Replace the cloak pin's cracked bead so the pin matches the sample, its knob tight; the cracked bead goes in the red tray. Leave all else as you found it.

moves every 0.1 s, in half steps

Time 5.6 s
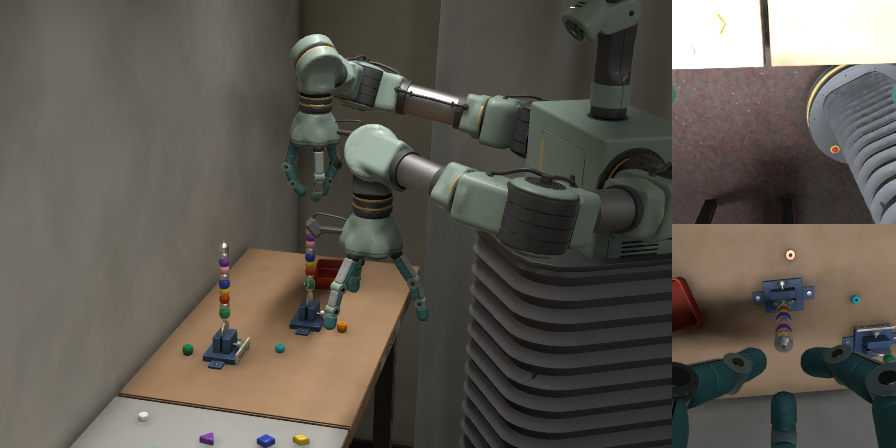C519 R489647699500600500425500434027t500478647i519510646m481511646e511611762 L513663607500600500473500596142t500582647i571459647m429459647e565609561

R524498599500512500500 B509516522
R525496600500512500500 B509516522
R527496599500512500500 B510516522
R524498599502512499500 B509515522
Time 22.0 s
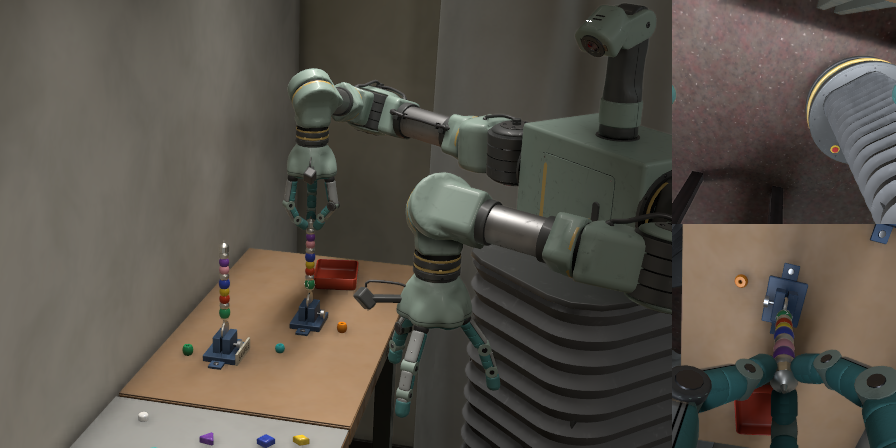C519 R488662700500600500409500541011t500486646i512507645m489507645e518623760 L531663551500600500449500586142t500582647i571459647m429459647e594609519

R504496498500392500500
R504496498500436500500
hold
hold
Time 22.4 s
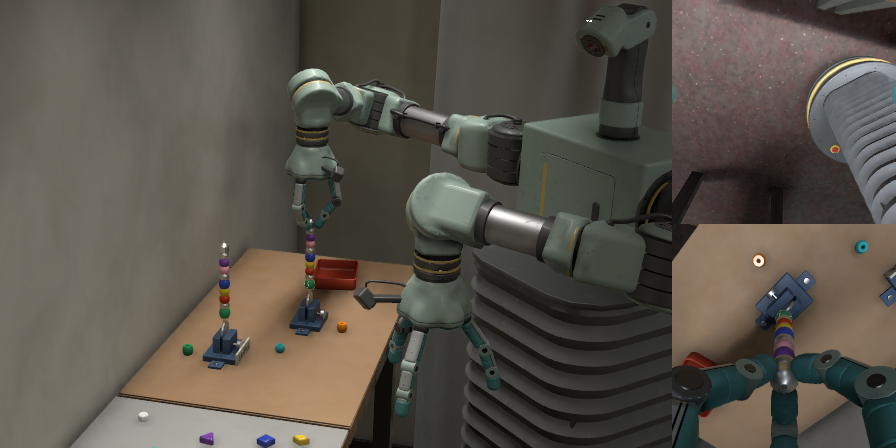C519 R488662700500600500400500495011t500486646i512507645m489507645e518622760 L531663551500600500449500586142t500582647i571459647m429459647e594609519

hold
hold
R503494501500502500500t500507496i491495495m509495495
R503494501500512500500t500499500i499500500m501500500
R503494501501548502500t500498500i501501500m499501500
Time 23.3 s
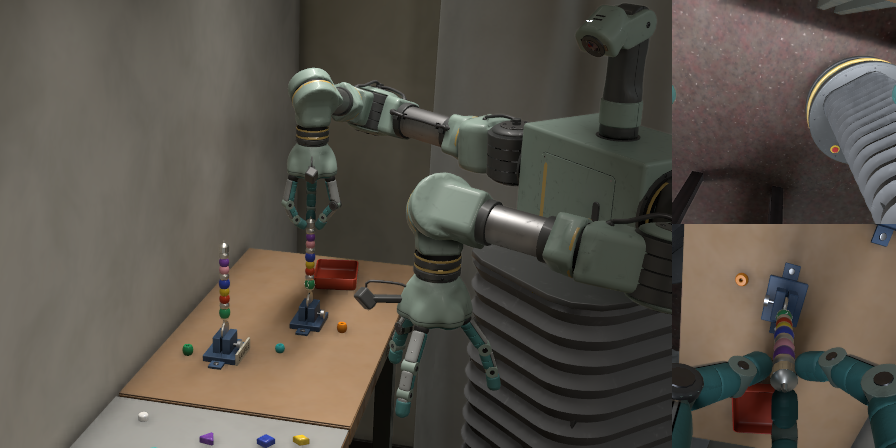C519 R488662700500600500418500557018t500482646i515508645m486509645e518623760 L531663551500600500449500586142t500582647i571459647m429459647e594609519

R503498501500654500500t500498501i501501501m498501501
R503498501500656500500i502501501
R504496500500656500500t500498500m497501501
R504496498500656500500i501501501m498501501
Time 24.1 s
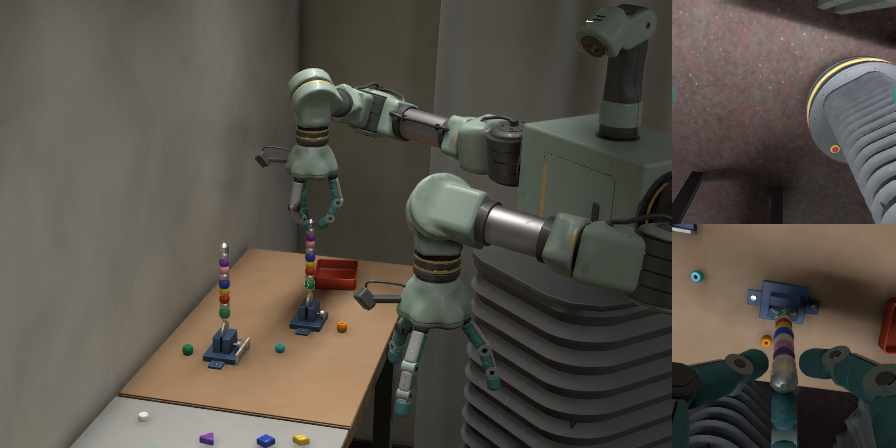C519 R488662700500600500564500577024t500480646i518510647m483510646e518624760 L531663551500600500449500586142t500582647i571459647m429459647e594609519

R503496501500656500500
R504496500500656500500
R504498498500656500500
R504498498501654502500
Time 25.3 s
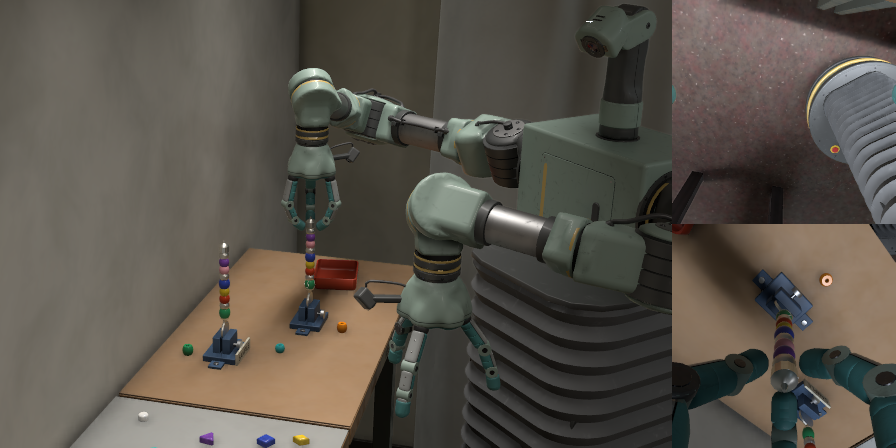C519 R488662700500600500495500400024t500480646i518510647m483510646e517627759 L531663551500600500449500586142t500582647i571459647m429459647e594609519

R504498500500654500500
R503498501500656500500
R502498499500648500500
R502496499500610500500
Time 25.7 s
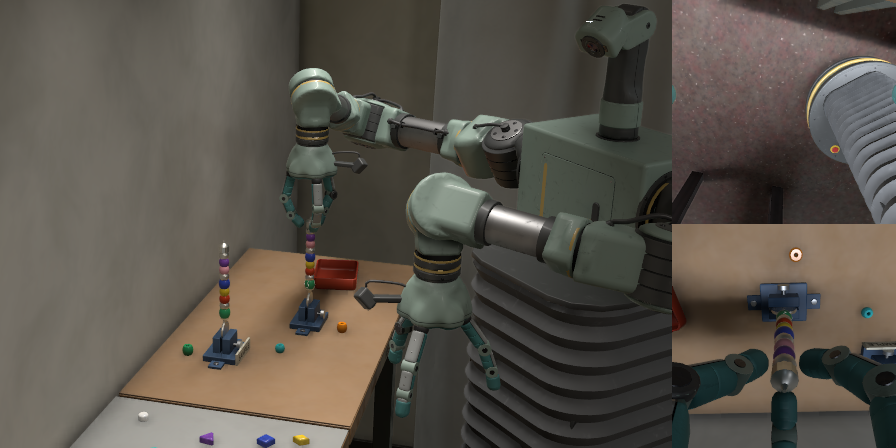C519 R488662700500600500424500435024t500480646i518510647m483510646e516629758 L531663551500600500449500586142t500582647i571459647m429459647e594609519

hold
hold
R504498500
hold
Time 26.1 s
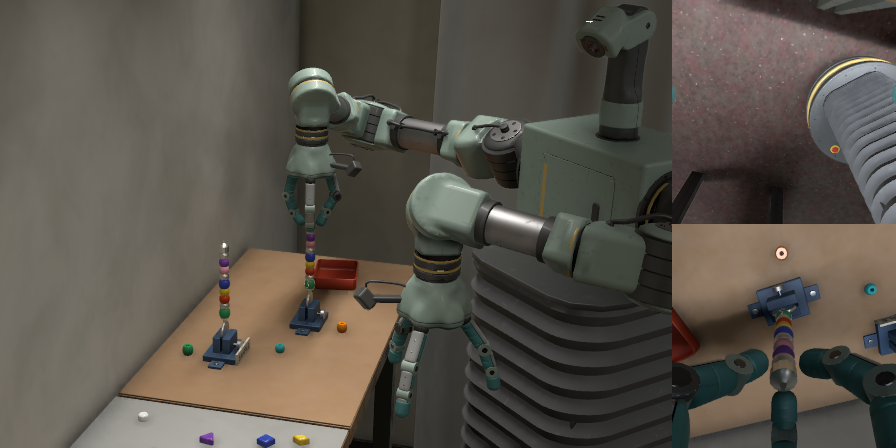C519 R488662700500600500413500451024t500480646i518510647m483510646e516630758 L531663551500600500449500586142t500582647i571459647m429459647e594609519

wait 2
Rt500505500i495497500m504498500
R503498501500498500500
Rt500505500m504498500
R503498501500492500500t500502499i497498498m502499499
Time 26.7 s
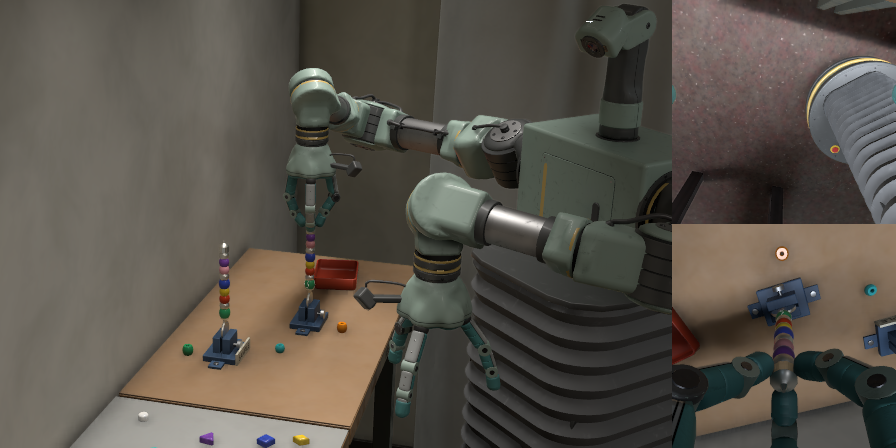C519 R488662700500600500413500450017t500484646i514508647m486509646e516630758 L531663551500600500449500586142t500582647i571459647m429459647e594609519

R504496500501456502500t500506497i491495495m508495496
R504496500501412502500t500508496i488493493m510494494
R504496500500374500500t500510496i487493493m512493494
R503496501500354500500t500510495i487492492m512493493
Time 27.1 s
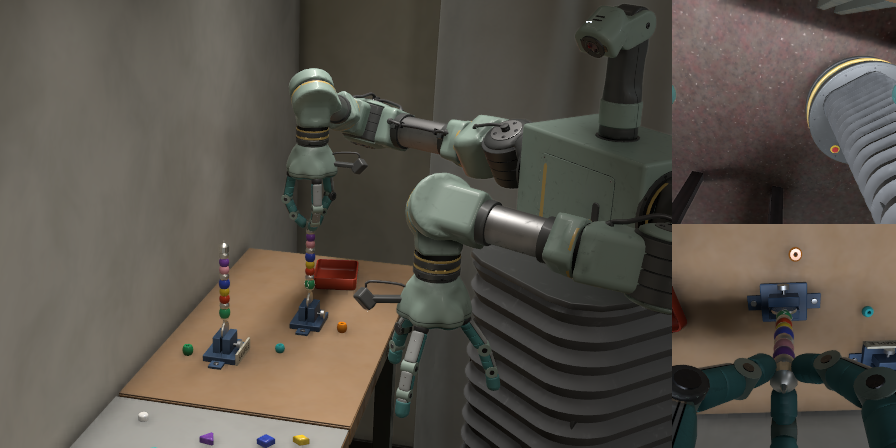C519 R488662700500600500429500429012t500485646i512507646m488507645e516629758 L531663551500600500449500586142t500582647i571459647m429459647e594609519

R503496501500348500500t500511494i485491491m514492492
R503496501500346500500t500512494i484489490m516491491
R503496501500346500500t500513493i482488488m518490489
R503496501500344500500
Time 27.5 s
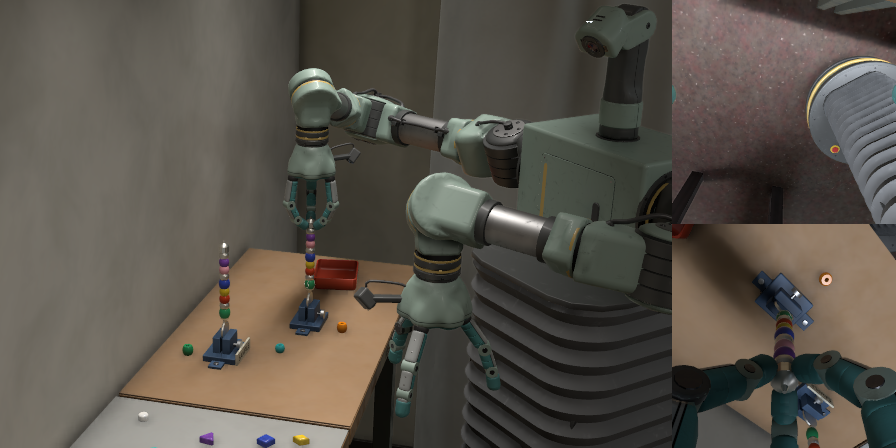C519 R488662700500600500512500401011t500486645i512507646m488507645e517627759 L531663551500600500449500586142t500582647i571459647m429459647e594609519

R504496500500344500500
R504496500500344500500
R504496500500346500500
R503496501500346500500
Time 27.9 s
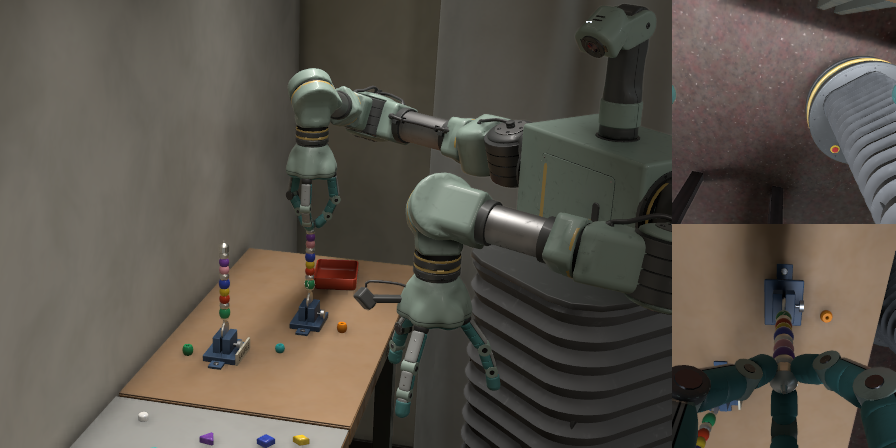C519 R488662700500600500582500443011t500486645i512507646m488507645e517626759 L531663551500600500449500586142t500582647i571459647m429459647e594609519

R503496501500346500500
R503496501498344501500
R504496500500344500500
R503494501500344500500
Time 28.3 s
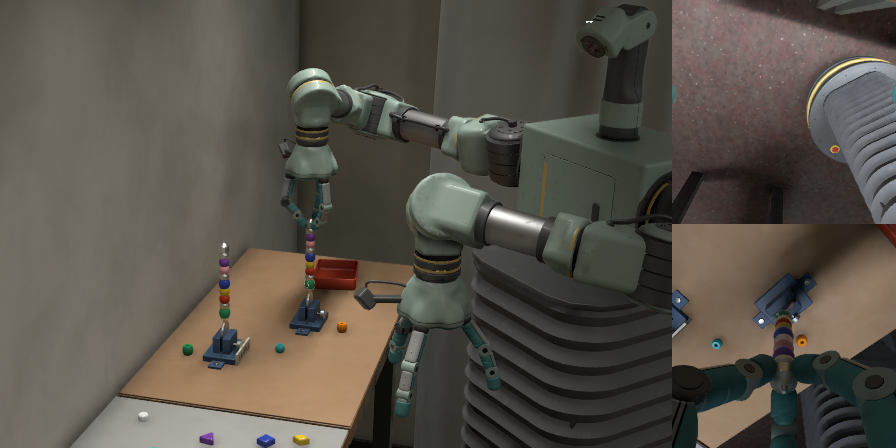C519 R488662700500600500598500522011t500486645i511507646m488507645e518625760 L531663551500600500449500586142t500582647i571459647m429459647e594609519

R502496499500344500500
R502496499500344500500
R504496498498346501500
R504496500498346501500
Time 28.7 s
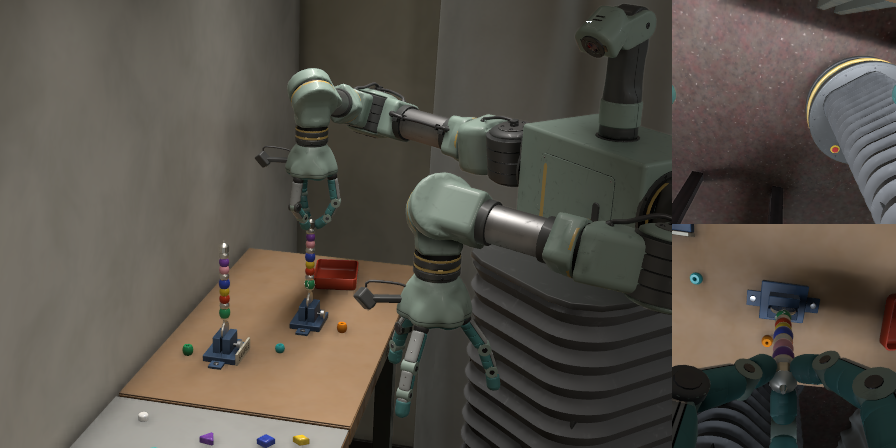C519 R488662700500600500550500587011t500486645i511507646m488507645e518624760 L531663551500600500449500586142t500582647i571459647m429459647e594609519

R504494500500346500500
R504496500500344500500
R504494498500344500500
R504496498500344500500
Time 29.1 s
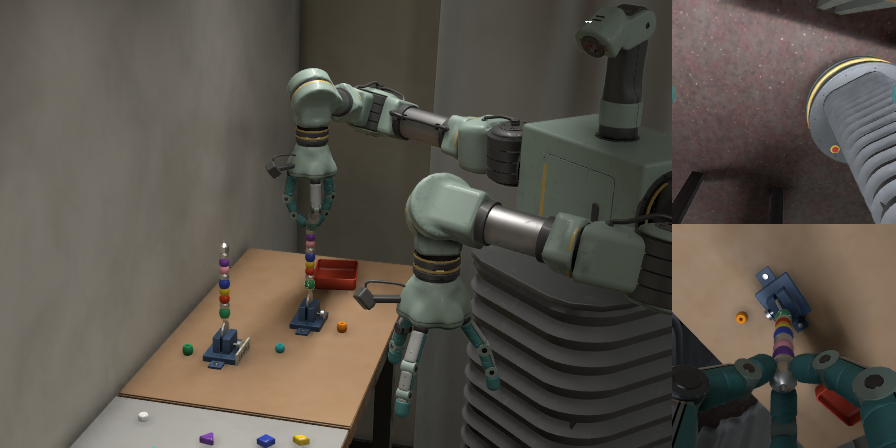C519 R488662700500600500480500598011t500486645i512506646m488507645e518623760 L531663551500600500449500586142t500582647i571459647m429459647e594609519

R504494500500346500500
R504496500500346500500
R504494500500346500500
R504496500500352500500
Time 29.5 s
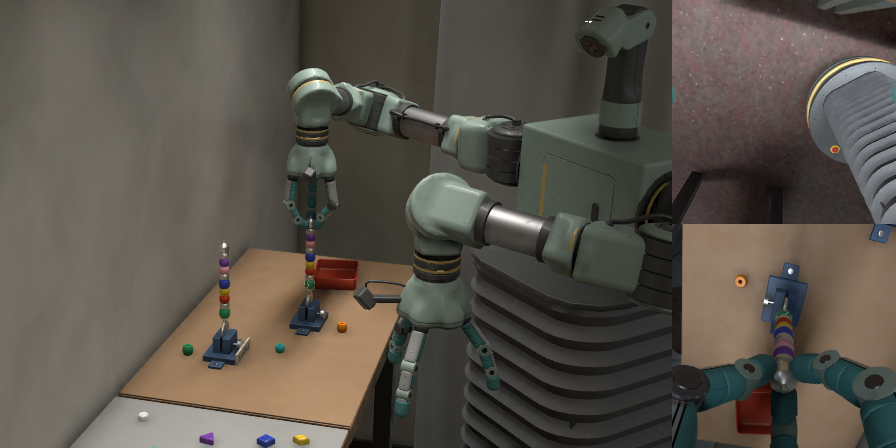C519 R488662700500600500409500542011t500486645i512507646m488507645e518623760 L531663551500600500449500586142t500582647i571459647m429459647e594609519

R504494500500390500500
hold
R504496500500474500500
hold
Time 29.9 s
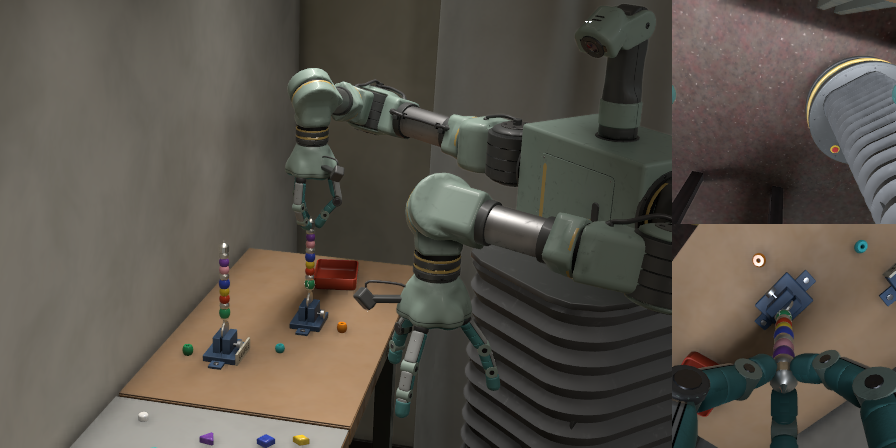C519 R488662700500600500400500495011t500486645i512507646m488507645e518623760 L531663551500600500449500586142t500582647i571459647m429459647e594609519

hold
hold
R504496500500502500500t500507497i491494495m509495495
R504494500500512500500t500499500i499500500m501500500
R504496500500548500500t500498500i501501500m499501500
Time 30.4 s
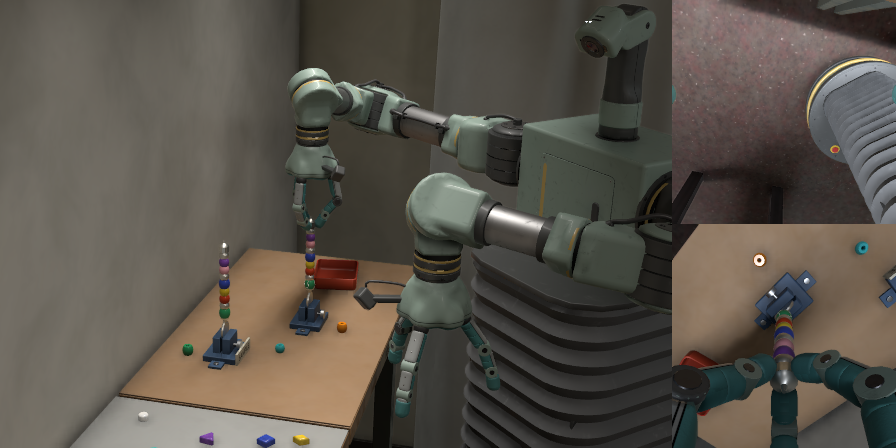C519 R488662700500600500400500495012t500486646i512507646m488507645e518623760 L531663551500600500449500586142t500582647i571459647m429459647e594609519

R503496501500590500500t500497500i502501500m498501500
R502496499500626500500t500497499i502501499m497501499
R502496499500644500500t500498500
R502498499500652500500
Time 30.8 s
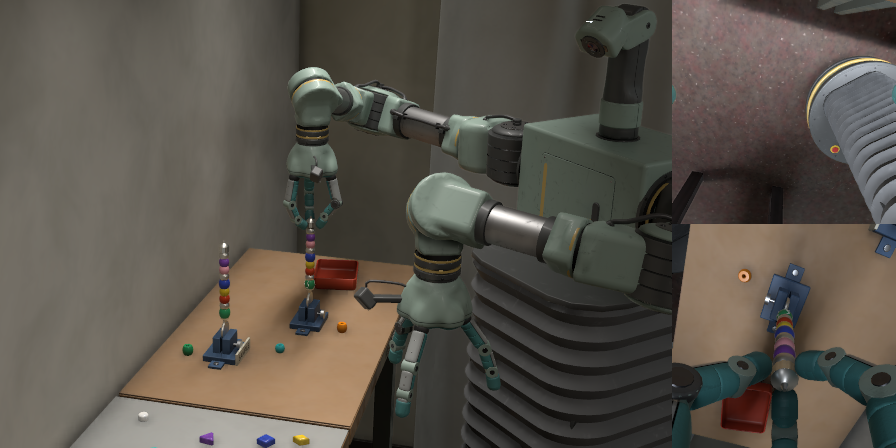C519 R488662700500600500408500540018t500482645i515508646m486509645e518623760 L531663551500600500449500586142t500582647i571459647m429459647e594609519

R502498499501654502500i502501501m499500501
R502498499501654502500t500499501i502501501m498501501
R504496498501654502500t500498501i502501501
R504496500500656500500i501501500e498500496
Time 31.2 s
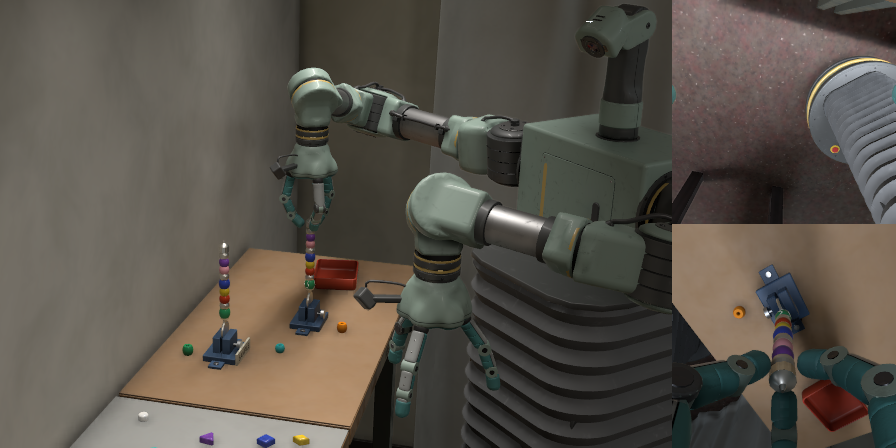C519 R488662700500600500476500597022t500481646i517509646m484510646e518624760 L531663551500600500449500586142t500582647i571459647m429459647e594609519

R504496500500656500500
R503496501500656500500
R503498501500654500500
R504498498500654500500
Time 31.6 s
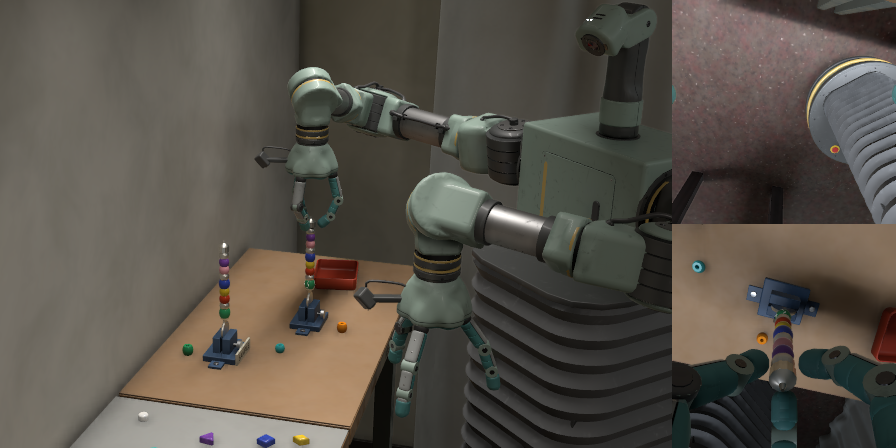C519 R488662700500600500556500583023t500480647i517510646m483510646e518624760 L531663551500600500449500586142t500582647i571459647m429459647e594609519

R504498498501654502500
R504498498501656502500
R504498498500656500500
R503496501500656500500
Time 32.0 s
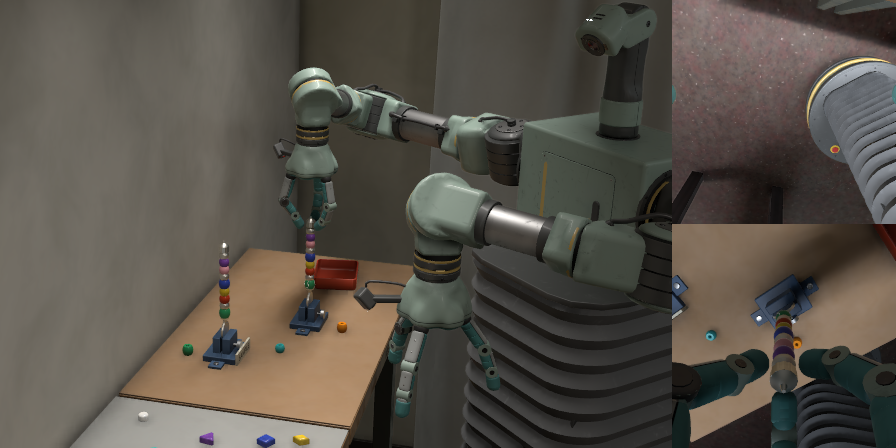C519 R488662700500600500597500525023t500480647i517510646m483510646e517625760 L531663551500600500449500586142t500582647i571459647m429459647e594609519

R503496501500656500500
R503496501500654500500
R504498498500654500500
R504498498500654500500
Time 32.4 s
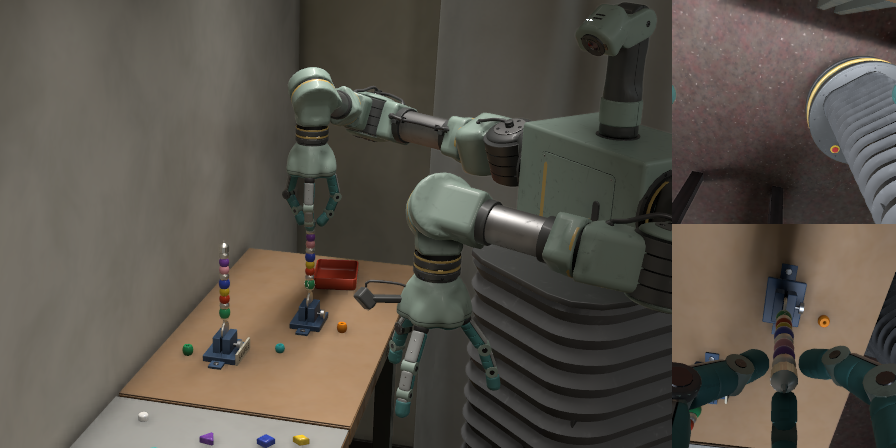C519 R488662700500600500577500437024t500480647i517510646m483510646e517626759 L531663551500600500449500586142t500582647i571459647m429459647e594609519

R504498498500656500500e493506495
R503498501500656500500
R503498501500656500500
R503496501500654500500
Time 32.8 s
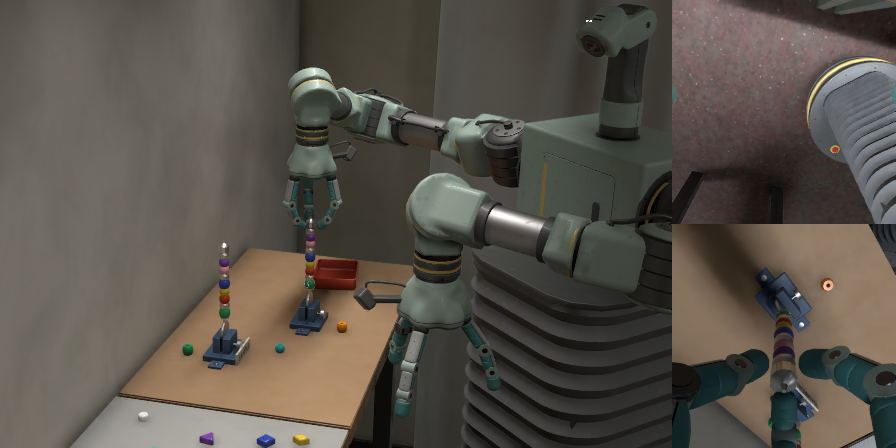C519 R488662700500600500505500400024t500480647i517510646m483510646e517627759 L531663551500600500449500586142t500582647i571459647m429459647e594609519

R504496500500654500500
R504498498500654500500
R504498498500648500500
R504498498500610500500
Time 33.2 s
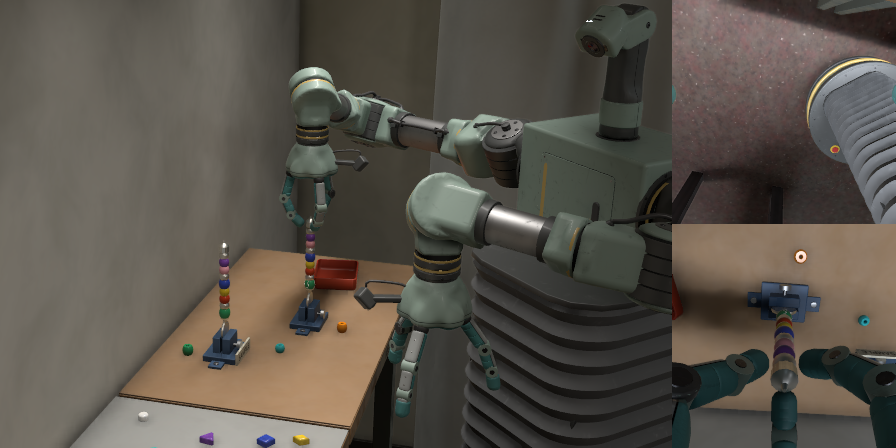C519 R488662700500600500430500428024t500480647i517510646m483510646e516629758 L531663551500600500449500586142t500582647i571459647m429459647e594609519

hold
hold
hold
hold
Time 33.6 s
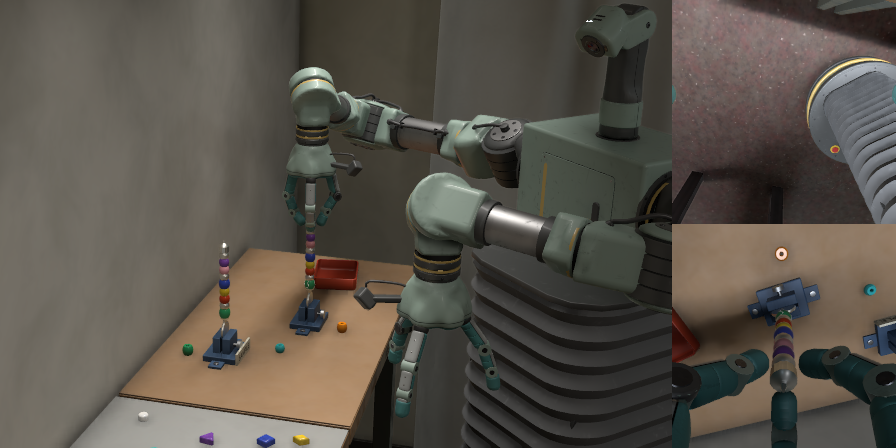C519 R488662700500600500413500450024t500480647i517510646m483510646e516630758 L531663551500600500449500586142t500582647i571459647m429459647e594609519

R503498501
hold
Rt500504500i497498500m502498500
Rt500505500i496498500m503498500
R503498501500498500500t500505500
Rt500503500i497498500m503498500
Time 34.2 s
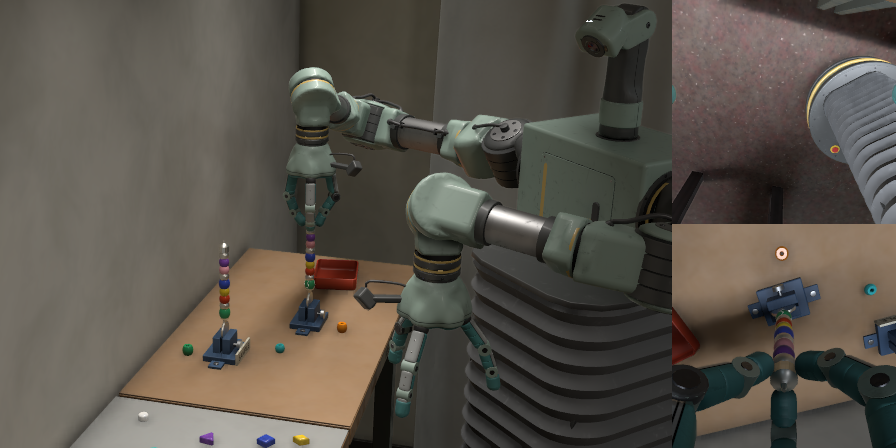C519 R488662700500600500413500450017t500484647i514508646m485508646e516630758 L531663551500600500449500586142t500582647i571459647m429459647e594609519

R503498501500492500500t500502499i497498499m502499499
R504496500501456502500t500507496i490494495m509495495
R504496500501412502500t500508496i490494494m509495495
R503496501501372502500t500509495i489493493m510494494
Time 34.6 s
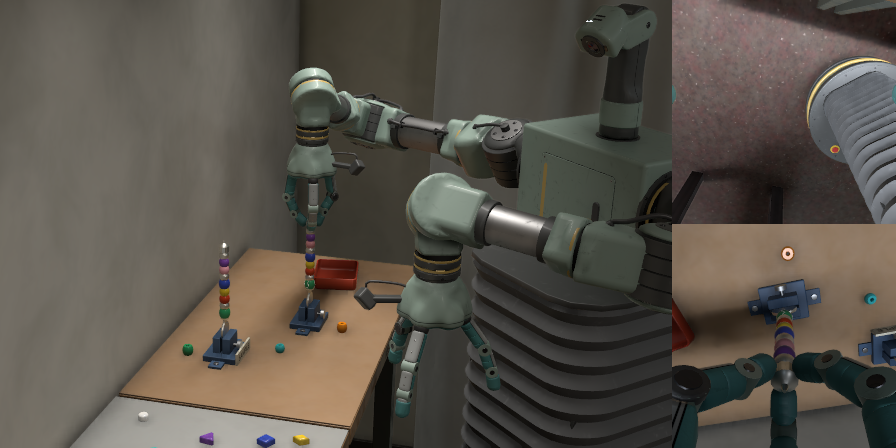C519 R488662700500600500423500436013t500486646i513508646m487507645e516629758 L531663551500600500449500586142t500582647i571459647m429459647e594609519

R503496501500354500500t500509496i488493493m511494494
R503496501500348500500t500511495i486492492m513493493
R502496499500346500500t500512494i484490490m514492492
R502496499500346500500t500513493i483489488m516491490
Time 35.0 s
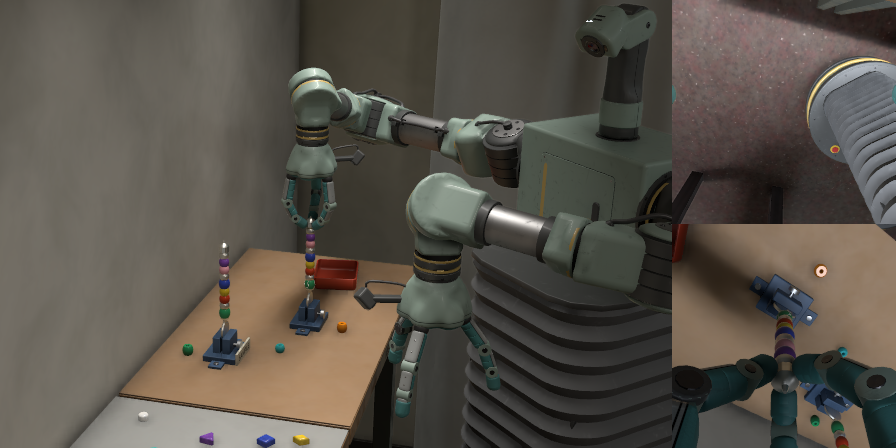C519 R488662700500600500482500402012t500487646i512508646m488507645e517627759 L531663551500600500449500586142t500582647i571459647m429459647e594609519

R504496498500344500500
R504496500500344500500
R504494500500344500500i483489489
R504494500500344500500
